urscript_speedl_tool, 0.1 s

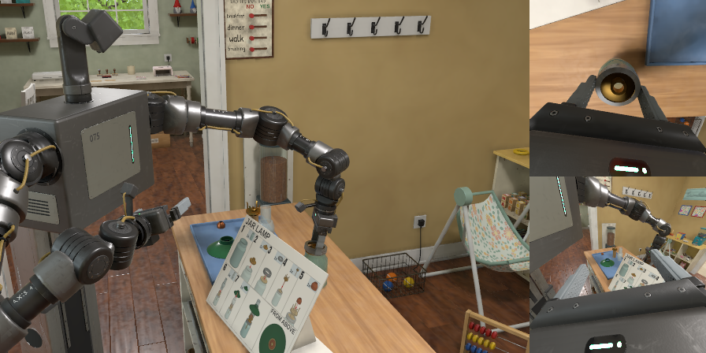R -232 471 1091, 24 7 97, 93 -31 -20, 110. L 162 790 1526, -18 98 -1, -5 0 100, 73. Camera 1712, 0 34 94, 100 1 0

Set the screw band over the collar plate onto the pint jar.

speedl(in_tool([0.000, 0.000, 0.000, 0.00, 0.00, 0.00]), a=5) # right
rq_move(0) # right
speedl(in_tool([-0.009, -0.002, 0.022, 0.01, -0.32, 0.00]), a=5) # left
rq_move(108) # left
